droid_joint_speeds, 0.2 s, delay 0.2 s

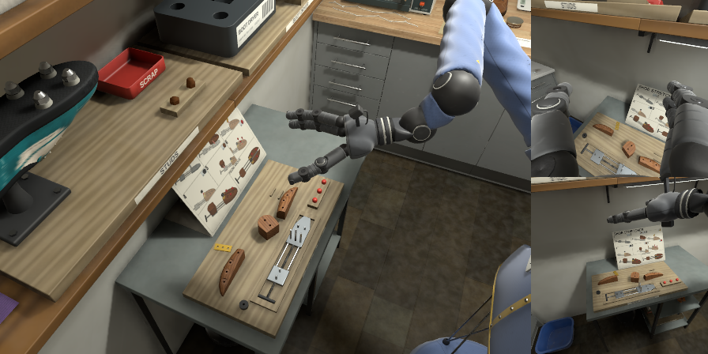R joints 124 34 -85 130 -71 -37 -107, 739 41 497, 90 37 -24, 39 -92 3, 152, tips 0 -92 177, 15 90 178, -15 90 178. Torso joints 551. Base. Camera 508 678 1150, 29 -60 -74, -91 -41 -3

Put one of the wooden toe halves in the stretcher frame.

[-0.01, 0.01, 0.00, 0.00, 0.01, 0.00, -0.02, 0.00, 0.000, 0.000, 0.000, 0.000, 0.000, 0.000, 0.000, 0.000, 0.000, 0.000, -0.026, 0.016, 0.00]
